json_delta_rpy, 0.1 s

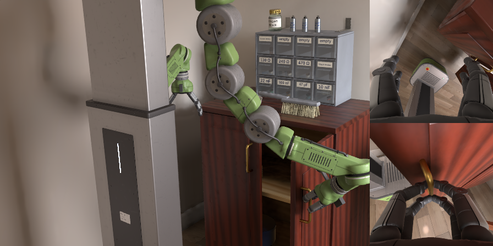R 282 -398 620, 21 69 -69, 96 -29 1, 0, tips 18 -7 145, 18 4 144, -18 6 145, -18 -5 144. L 442 289 797, 0 0 -100, 58 -82 0, 126, tips 18 74 147, 18 -74 147, -18 -74 147, -18 74 147. Camera -1045 -1058 1349, 71 64 -29, 66 -75 -5

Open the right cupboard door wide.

{"right": {"grip": 0.34, "thumb": {"thumb_x": -0.2, "thumb_y": -4.3, "thumb_z": 0.4}, "index": {"index_x": 0.0, "index_y": 5.3, "index_z": 0.8}, "middle": {"middle_x": 0.0, "middle_y": 5.1, "middle_z": 0.9}, "ring": {"ring_x": 0.0, "ring_y": -5.4, "ring_z": 0.6}}}
